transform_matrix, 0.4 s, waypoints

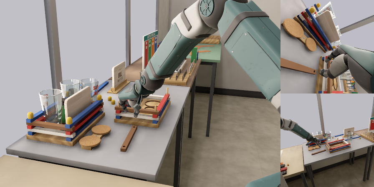R 108 -700 899, -28 -32 -90, 47 -87 17, 18, tips 15 24 124, 15 70 126, 6 44 74. Base. Camera 502 214 1312, -41 -86 -32, -90 43 1
matrix: 0.837 0.470 -0.281 0.108 0.378 -0.867 -0.325 -0.700 -0.396 0.166 -0.903 0.899; gripper: 0.018; thumb: 0.015 0.024 0.124; index: 0.015 0.070 0.126; middle: 0.006 0.044 0.074
base: 0.000 0.000 0.000

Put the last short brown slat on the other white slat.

matrix: 0.584 0.701 -0.410 0.122 0.543 -0.713 -0.445 -0.679 -0.604 0.037 -0.796 0.895; gripper: 0.019; thumb: 0.015 0.023 0.125
